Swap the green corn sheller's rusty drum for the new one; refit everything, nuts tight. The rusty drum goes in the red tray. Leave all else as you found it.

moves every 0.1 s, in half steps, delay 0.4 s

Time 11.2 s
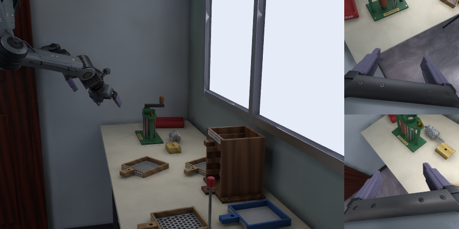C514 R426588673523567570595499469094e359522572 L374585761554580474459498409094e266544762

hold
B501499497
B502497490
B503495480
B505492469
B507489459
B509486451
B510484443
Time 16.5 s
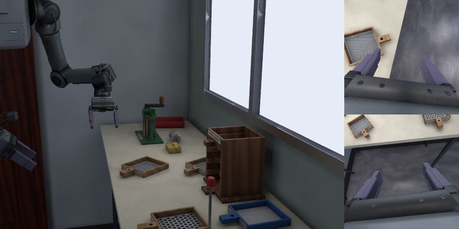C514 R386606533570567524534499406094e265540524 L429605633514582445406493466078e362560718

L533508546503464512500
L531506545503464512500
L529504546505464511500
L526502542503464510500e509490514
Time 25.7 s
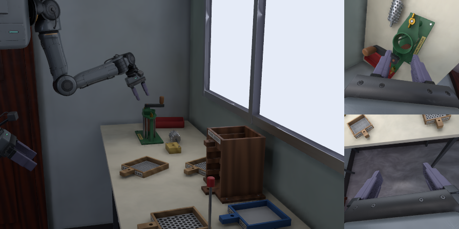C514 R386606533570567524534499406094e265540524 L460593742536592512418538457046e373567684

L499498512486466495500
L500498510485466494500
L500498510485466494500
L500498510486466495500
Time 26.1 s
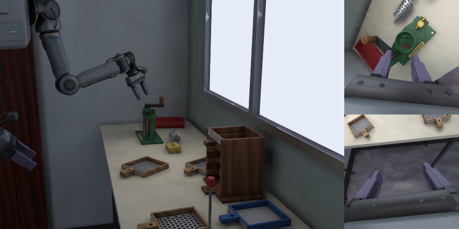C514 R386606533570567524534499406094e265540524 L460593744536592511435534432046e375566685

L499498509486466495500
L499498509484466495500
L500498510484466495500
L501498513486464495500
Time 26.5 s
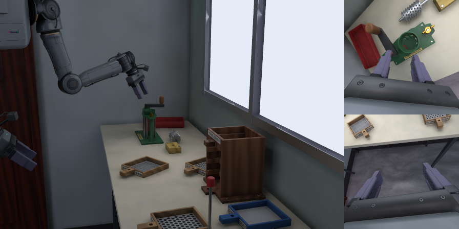C514 R386606533570567524534499406094e265540524 L460592746538592511456528414046e378566686

L501498513486464495500
L499498514486466495500
L501498516486466495500
L500498517485466494500
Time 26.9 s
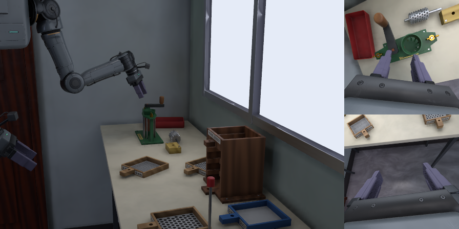C514 R386606533570567524534499406094e265540524 L459592749538592510482518403046e381565687

L500502520486468492500
L502504521489470495500
L504510518492480497500
L507514515496490499500
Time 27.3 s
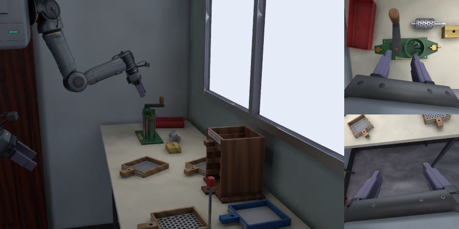C514 R386606533570567524534499406094e265540524 L459591752540591510509507401046e384563688

L505510506498496499500
L500504503500498500500
L500502500
hold
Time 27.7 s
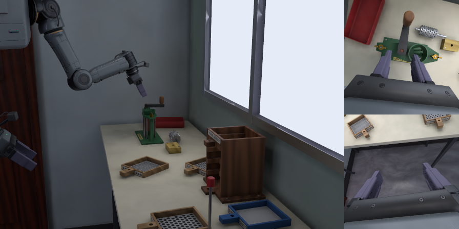C514 R386606533570567524534499406094e265540524 L460593756541591510525500403046e391561686

hold
L506510499
L510524500500502500500
L520542500500504500500e540480460
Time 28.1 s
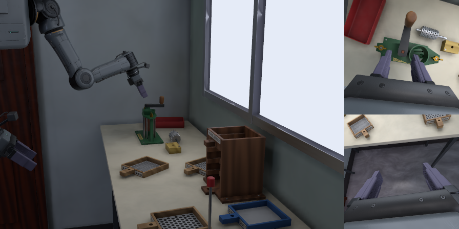C514 R386606533570567524534499406094e265540524 L461594756541591511526500403046e392561686

L526552502e547474460
L523546499e540478472
L516530502501500498460e525486486
L508516503501500498460e510492493
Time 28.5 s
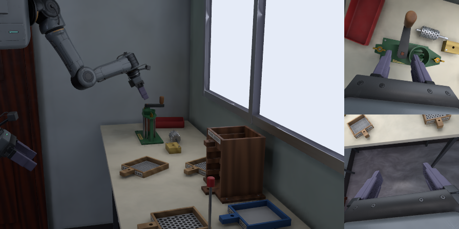C514 R386606533570567524534499406094e265540524 L463599757541591510524500403046e397558681

L502508501500500500460e504496498
hold
L500500500500500500467
hold
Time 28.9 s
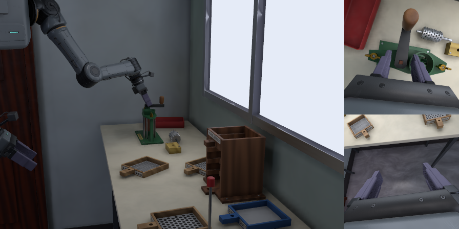C514 R386606533570567524534499406094e265540524 L467607757541590510523500403046e403555677

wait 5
L500498500501500496500
L500496500501500491500
L500488500502500494500
L500478503
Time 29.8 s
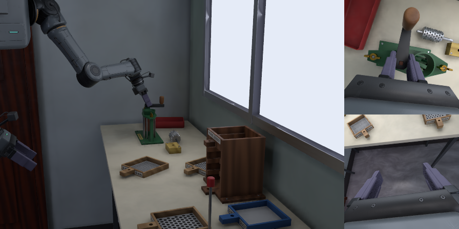C514 R386606533570567524534499406094e265540524 L467607757541591510523500403028e403554677

L500460503
L500448503
L502448501
L500460500
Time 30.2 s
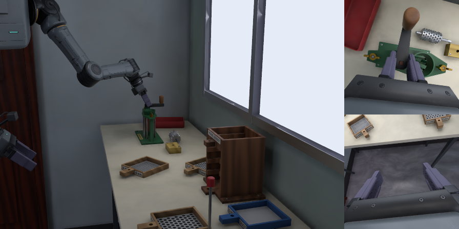C514 R386606532570567524534499406094e265540524 L467606756544589511523500403028e404554674

L500482497
L501498498
hold
hold
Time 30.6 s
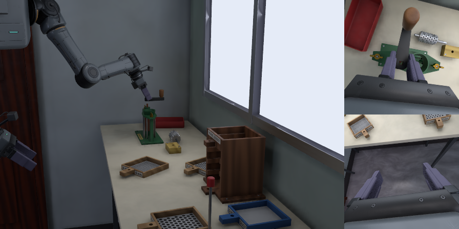C514 R386606533570567524534499406094e265540524 L467596757545589511523500403028e399557680

hold
hold
L492500514503500500500
L481502533505498504500
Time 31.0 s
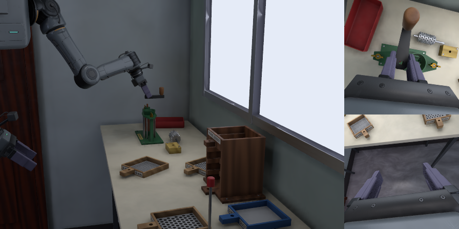C514 R386606533570567524534499406094e265540524 L467595757544589511523500403028e399557680

L465506558510496507500
L451510578515496511500
L440522582518496513500
L432536579517494515500
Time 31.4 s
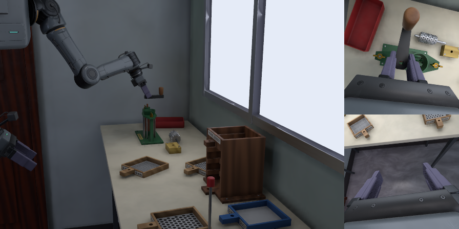C514 R386606532570567524534499406094e265540524 L465595760543589512524502403028e399557682

L430550565515494513500e486506505
L429564552513496512500e488506493
L434576536510498507500e497504483
L439582525
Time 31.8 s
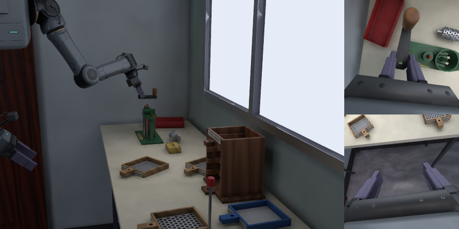C514 R386606533570567524534499406094e265540524 L453600777534591524526515405028e397558688

L447588515497500498500
L452592507490502493500
L460594500483506485500
L468594494480506480500
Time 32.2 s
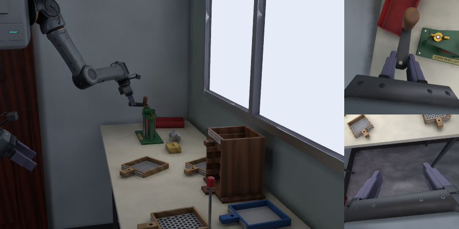C514 R386606533570567524534499406094e265541524 L438616787529591531527523407028e396559687

L479586492480506480500
L488574493483506485500
L495550496491502491500
L498530499497500498519
